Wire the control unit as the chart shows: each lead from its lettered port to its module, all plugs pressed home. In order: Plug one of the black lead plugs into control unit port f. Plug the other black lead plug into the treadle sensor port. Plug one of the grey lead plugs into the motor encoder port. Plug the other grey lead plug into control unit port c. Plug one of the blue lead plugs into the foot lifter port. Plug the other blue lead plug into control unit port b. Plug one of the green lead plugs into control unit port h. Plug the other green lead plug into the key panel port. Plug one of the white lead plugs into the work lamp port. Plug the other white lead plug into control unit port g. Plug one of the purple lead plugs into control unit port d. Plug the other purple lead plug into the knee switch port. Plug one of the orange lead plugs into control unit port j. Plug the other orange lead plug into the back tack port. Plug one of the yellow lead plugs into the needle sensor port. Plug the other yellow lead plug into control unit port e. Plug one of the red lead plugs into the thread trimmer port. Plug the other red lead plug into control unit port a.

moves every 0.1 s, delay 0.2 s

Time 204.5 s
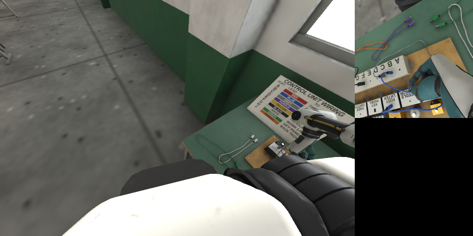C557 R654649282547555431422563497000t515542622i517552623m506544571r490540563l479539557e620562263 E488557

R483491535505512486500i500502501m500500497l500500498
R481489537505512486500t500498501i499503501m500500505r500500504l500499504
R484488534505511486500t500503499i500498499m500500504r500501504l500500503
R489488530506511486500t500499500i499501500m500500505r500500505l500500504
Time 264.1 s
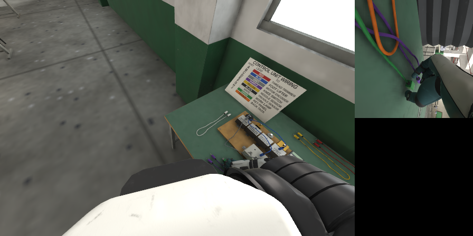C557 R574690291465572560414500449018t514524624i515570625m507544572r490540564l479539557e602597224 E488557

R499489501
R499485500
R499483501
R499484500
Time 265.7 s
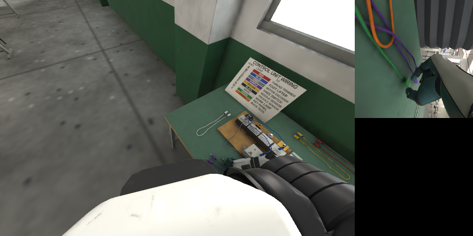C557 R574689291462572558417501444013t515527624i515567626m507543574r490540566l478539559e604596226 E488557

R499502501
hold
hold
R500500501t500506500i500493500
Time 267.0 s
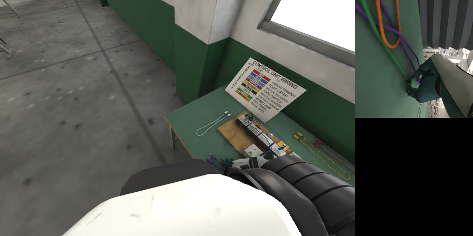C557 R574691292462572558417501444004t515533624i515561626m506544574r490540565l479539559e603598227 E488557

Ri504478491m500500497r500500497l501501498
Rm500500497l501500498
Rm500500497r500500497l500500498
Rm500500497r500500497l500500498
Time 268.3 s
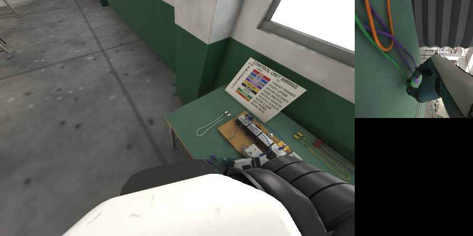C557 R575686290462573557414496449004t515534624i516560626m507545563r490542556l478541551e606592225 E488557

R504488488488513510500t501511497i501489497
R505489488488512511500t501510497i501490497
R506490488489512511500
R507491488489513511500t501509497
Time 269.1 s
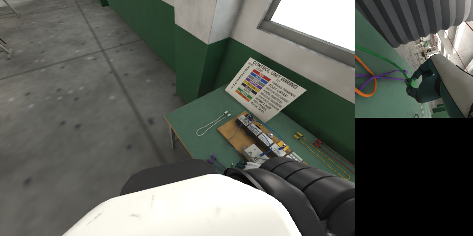C557 R580678280457578546410458487004t515534624i515560626m507545563r490543556l478542551e607588220 E488557

R512491489490513511500
R512491489490513511500
R513490490491513511500
R515490489491514512500
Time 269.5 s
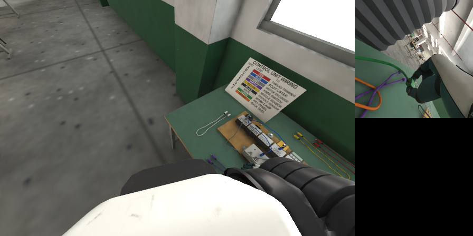C557 R585675275453577543418444510004t515534624i516560626m507545563r490543556l478542551e606587217 E488557

R516489489492514512500
R517489488492514512500t501511497i502489496
R519489488492514512500t501510498i501490497
R521488487492515512500t502511497i502489496
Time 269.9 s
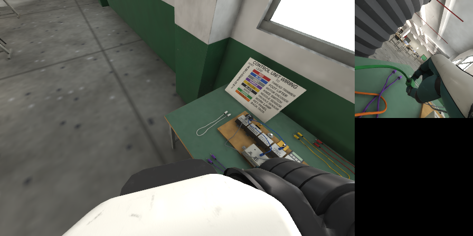C557 R592671271449574544432434531004t515534624i516560626m507545563r490543556l478542551e605587214 E488557

R522487487493515512500t501510497i501490497
R523487486493515512500i502490497
R525486485494515512500t501512496i502488496
R527485484494515511500t501509497i502490497
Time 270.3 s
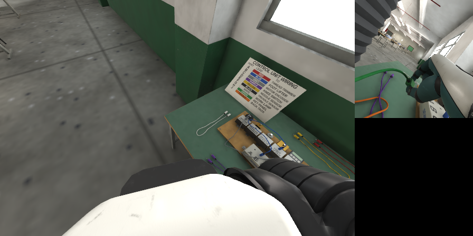C557 R602666264445569547455428553004t516534624i516560626m507545563r490543556l478542551e604586211 E488557

R530483484494515511500t501511497i502488496
R533481484493515511500t501514496i502485495
R536480485493516511500t501516495i502483494
R539479487493516510500t502518494i503482493
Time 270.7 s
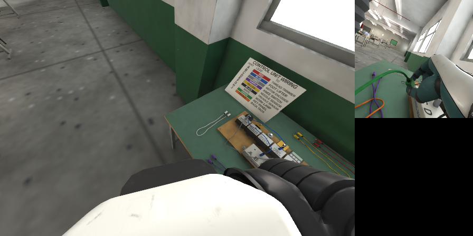C557 R613661259445565553476427565004t516534624i516560626m507545563r490543556l478542551e603585208 E488557

R543477492493516509500t502520493i504480492
R546476498493516508500t502521492i504479491
R547476507492516508500
R547477516492516508500
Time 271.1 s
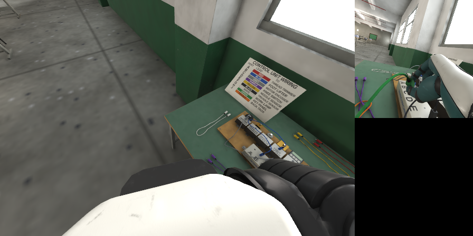C557 R630653254448563558502433574003t516534624i517560626m507545563r490543556l478542551e605582209 E488557

R544480527493516509500
R541482535493516509500
R536486541494515510500
R531489545495515511500
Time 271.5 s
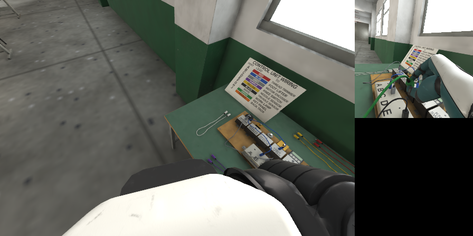C557 R650645261453563562526442577003t515534624i517559626m507545563r490543556l478542551e610577214 E488557

R525492545495515513500t504520492
R519496543495514514500
R514500540494513514500
R510503538494513514500
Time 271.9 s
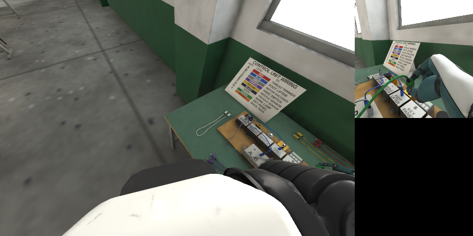C557 R663642277456560567550455574003t516534624i517559626m507545563r490543556l478542551e615573222 E488557

R507506533493512515500
R504510527492512515500
R503513520490511514500
R503517511489510512500
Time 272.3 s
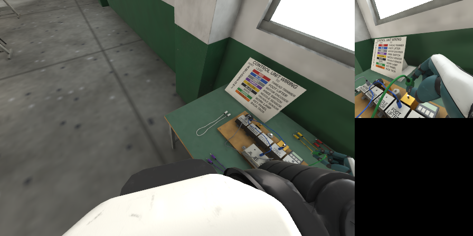C557 R668644291455556570570474566003t516534624i517559626m507545563r490543556l478542551e617570229 E488557

R504522499487510510500
R505527484485509507500
R504528474485507505500
R502525471487505502500
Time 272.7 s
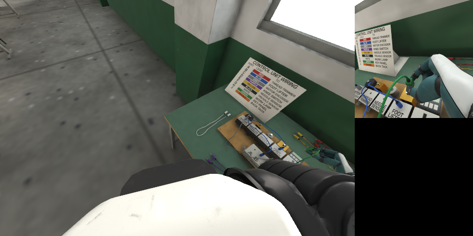C557 R670653294455559567581496558003t516534624i517559626m507545563r490543556l478542551e616573229 E488557

R499519475490503500500
R497514480492502500500t503517494i501482493
R496507487495501500500t503511497i500488496
R496501495t503509498i501491497
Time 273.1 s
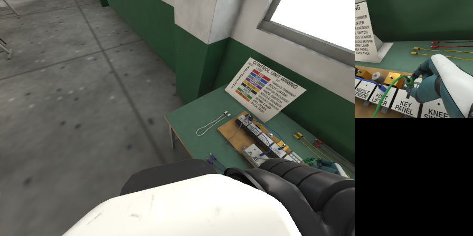C557 R672664283457568560585508552003t516534624i517559626m507545563r490543556l478542551e613579225 E488557

Rt501509497i501491497
Rt500510497
hold
hold
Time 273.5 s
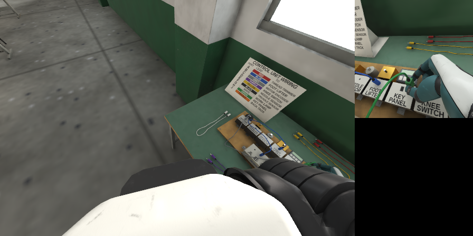C557 R672667280457569558585510551004t518534624i516560626m507545563r490543556l478542551e612580225 E488557

hold
R493497505501499498500
R489499510502497497500
R486501513502496496500
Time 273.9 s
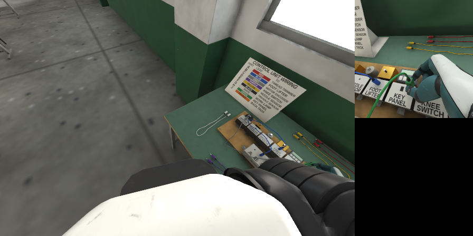C557 R672667280457570558585510551004t517534624i515560626m507545563r490543556l478542551e613580225 E488557

R485502514503496495500
R487501511502497496500
R490501508502498497500t499509498i502490497
R493501505501499498500
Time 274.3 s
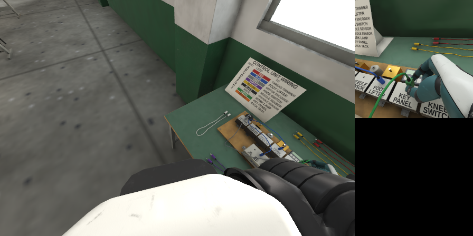C557 R668668285458570558583503556004t517534624i515560626m507545563r490543556l478542551e612580225 E488557

R494502504
R496501502
R497501501
R497500500
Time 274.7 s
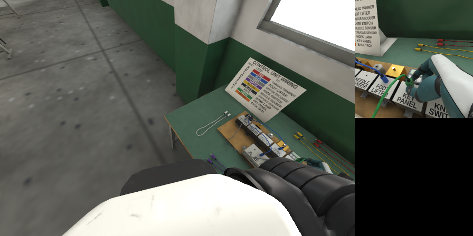C557 R667670287459570558582500557004t516533625i516560626m507545563r490543556l478542551e611583225 E488557

R496500501
R497499501
R497499501t501512496i501488496
Rt501515495i502486495
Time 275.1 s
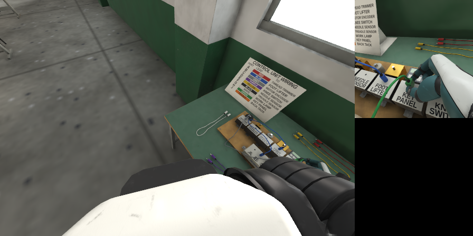C557 R667672287459570558582500557004t516533625i516560626m507545563r490543556l478542551e610586226 E488557

Rt501517494i502484494
Rt501519493i503482493
Rt501521492i503481492
Ri503480492
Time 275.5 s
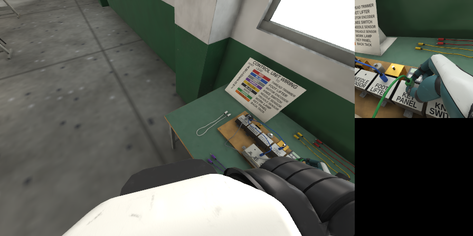C557 R667672287459570559582500557004t517534624i516559625m507545563r490543556l478542551e610587226 E488557

R497496501t501521492
R497492501i504480492
R497491501
Rt501515495i502485495
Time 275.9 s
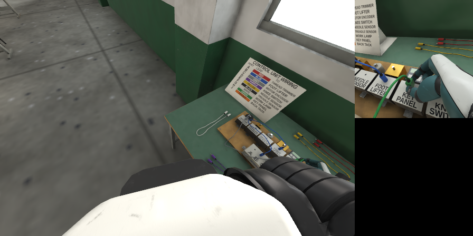C557 R667671287459570558582500557003t516534624i516559625m507545563r490543556l478542551e611585226 E488557

R496495500t501509498i500490497
hold
hold
Rt502510497i501490497
